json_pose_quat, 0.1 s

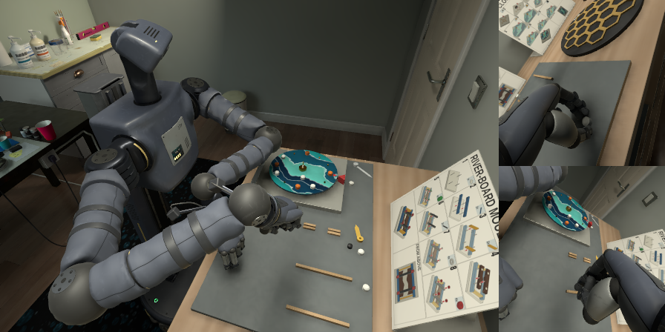R 507 -212 186, 0 0 -100, 34 94 0, 0, tips 21 44 80, 17 48 124, 6 44 75, -10 40 66, -23 39 60. L 369 -232 29, 0 0 -100, -77 64 0, 17, tips 15 -31 124, 23 -64 125, 6 -63 125, -10 -40 66, -21 -39 59. Base. Camera 609 -623 742, -28 72 -64, 95 32 -5
{"right": {"position": [0.507, -0.212, 0.186], "rotation": [0.001, -0.172, -0.985, 0.001], "gripper": 0.000, "thumb": [0.021, 0.044, 0.080], "index": [0.017, 0.048, 0.124], "middle": [0.006, 0.044, 0.075], "ring": [-0.010, 0.040, 0.066], "little": [-0.023, 0.039, 0.060]}, "left": {"position": [0.369, -0.232, 0.029], "rotation": [0.002, -0.424, 0.906, 0.001], "gripper": 0.017, "thumb": [0.015, -0.031, 0.124], "index": [0.023, -0.064, 0.125], "middle": [0.006, -0.063, 0.125], "ring": [-0.010, -0.040, 0.066], "little": [-0.021, -0.039, 0.059]}, "base": [0.000, 0.000, 0.000]}

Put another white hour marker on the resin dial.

{"right": {"position": [0.506, -0.212, 0.186], "index": [0.017, 0.047, 0.124], "little": [-0.022, 0.039, 0.060]}, "left": {"position": [0.368, -0.232, 0.025], "rotation": [0.002, -0.427, 0.904, 0.002], "gripper": 0.011, "thumb": [0.015, -0.033, 0.124], "index": [0.023, -0.060, 0.125], "middle": [0.006, -0.059, 0.125]}}
